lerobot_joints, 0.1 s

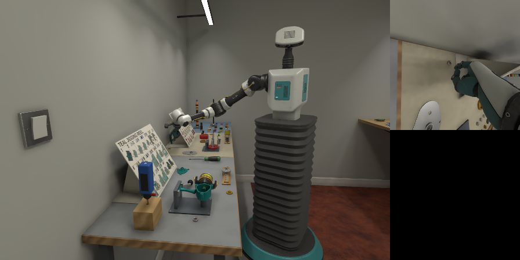R joints 3 57 74 29 -96 81, 289 -671 869, -26 22 -94, -19 -97 -17, 0, tips 32 78 95, 29 110 121, 5 40 64, -10 37 59, -22 37 55. Torso joints 390. Base. Camera 1449 421 1300, -76 -61 -21, -62 78 -2
{"j1.pos": 3.4, "j2.pos": 56.7, "j3.pos": 74.1, "j4.pos": 28.6, "j5.pos": -96.4, "j6.pos": 80.8, "grip.pos": 0, "thumb_x.pos": 32.3, "thumb_y.pos": 78.4, "thumb_z.pos": 94.7, "index_x.pos": 29.1, "index_y.pos": 110.1, "index_z.pos": 121.0, "middle_x.pos": 5.0, "middle_y.pos": 40.0, "middle_z.pos": 63.8, "ring_x.pos": -9.8, "ring_y.pos": 37.4, "ring_z.pos": 59.0, "little_x.pos": -22.0, "little_y.pos": 37.3, "little_z.pos": 54.7, "t1.pos": 389.7, "forward.pos": 0.0, "left.pos": 0.0, "turn_left.pos": 0.0}

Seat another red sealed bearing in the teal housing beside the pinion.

{"j1.pos": 4.0, "j2.pos": 55.9, "j3.pos": 72.6, "j4.pos": 25.9, "j5.pos": -95.9, "j6.pos": 78.9, "grip.pos": 0, "thumb_x.pos": 32.2, "thumb_y.pos": 78.5, "thumb_z.pos": 94.7, "index_x.pos": 28.9, "index_y.pos": 110.8, "index_z.pos": 121.1, "middle_x.pos": 4.9, "middle_y.pos": 39.2, "middle_z.pos": 64.4, "ring_x.pos": -9.8, "ring_y.pos": 37.4, "ring_z.pos": 59.4, "little_x.pos": -21.8, "little_y.pos": 37.4, "little_z.pos": 54.7, "t1.pos": 389.7, "forward.pos": -0.1, "left.pos": 0.0, "turn_left.pos": 0.0}
